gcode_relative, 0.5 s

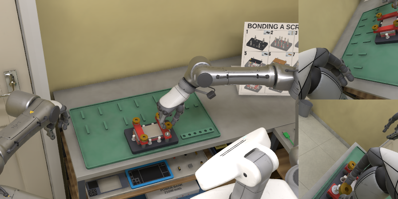R 572 -46 948, 1 2 -100, -17 98 2, 10, tips 16 33 134, 16 70 135, 7 48 67, -11 47 60. L 607 337 998, 0 0 -100, -71 71 0, 36, tips 14 -25 135, 26 -77 135, 7 -77 135, -11 -43 71. Base. Camera -352 408 2049, 67 -27 -69, -33 -94 5

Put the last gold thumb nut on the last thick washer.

T1 G91 G1 X-9.0 Y4.9 Z-5.7 A-0.2 B0.0 C2.4 S0.0
T1 M100 (thumb) 0.0 -2.2 0.5
T1 M100 (index) -0.2 2.1 0.8
